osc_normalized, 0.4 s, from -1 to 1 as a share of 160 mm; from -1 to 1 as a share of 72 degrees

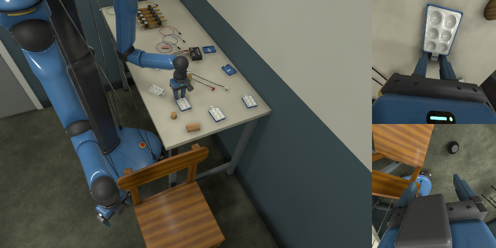R 494 -404 59, 0 0 -100, 0 -100 0, 94. L 319 251 16, 0 0 -100, -50 -87 0, 32. Base. Camera 825 -522 1000, -30 52 -80, 83 56 6

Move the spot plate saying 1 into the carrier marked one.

[0.000, 0.000, 0.000, 0.000, 0.000, 0.000, -1.00, 0.000, 0.000, 0.000, 0.000, 0.000, 0.000, 1.00, 0.000, 0.000, 0.000]
